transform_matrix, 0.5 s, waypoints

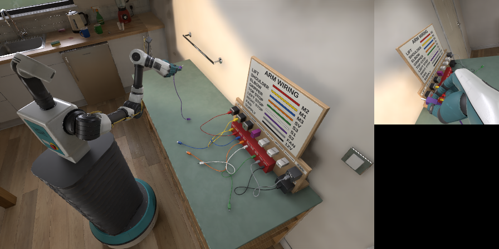R 532 -368 464, 73 -47 -49, -54 -84 -1, 2, tips 17 35 125, 16 57 126, 7 46 62, -10 43 55, -22 42 50. Base. Camera -310 -881 1039, 60 35 -72, 44 -89 -6
matrix: 0.409 -0.542 0.734 0.532 -0.270 -0.840 -0.470 -0.368 0.871 -0.006 -0.491 0.464; gripper: 0.002; thumb: 0.017 0.035 0.125; index: 0.016 0.057 0.126; middle: 0.007 0.046 0.062; ring: -0.010 0.043 0.055; little: -0.022 0.042 0.050
base: 0.000 0.000 0.000

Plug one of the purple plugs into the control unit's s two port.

matrix: 0.425 -0.535 0.730 0.532 -0.281 -0.845 -0.455 -0.368 0.861 -0.011 -0.509 0.553; gripper: 0.000; thumb: 0.019 0.050 0.119; index: 0.019 0.042 0.120; ring: -0.010 0.044 0.055
base: 0.000 0.001 0.000
